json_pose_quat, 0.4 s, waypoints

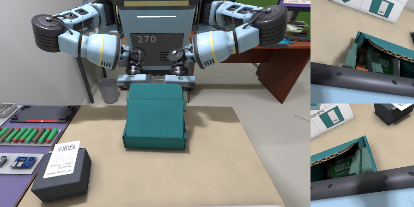R 494 -88 921, 84 -4 -55, -11 -99 -9, 2. L 498 94 919, 83 1 -56, 6 -100 8, 22. Base. Camera 949 25 1293, -79 -4 -62, -4 100 -1
{"right": {"position": [0.494, -0.088, 0.921], "rotation": [0.014, -0.877, 0.071, -0.476], "gripper": 0.002}, "left": {"position": [0.498, 0.094, 0.919], "rotation": [0.019, 0.881, 0.046, 0.471], "gripper": 0.022}, "base": [0.000, 0.000, 0.000]}

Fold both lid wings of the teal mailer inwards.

{"right": {"position": [0.492, -0.087, 0.919], "rotation": [0.013, -0.882, 0.068, -0.467], "gripper": 0.000}, "left": {"position": [0.479, 0.102, 0.937], "rotation": [0.006, 0.889, 0.015, 0.458], "gripper": 0.027}}
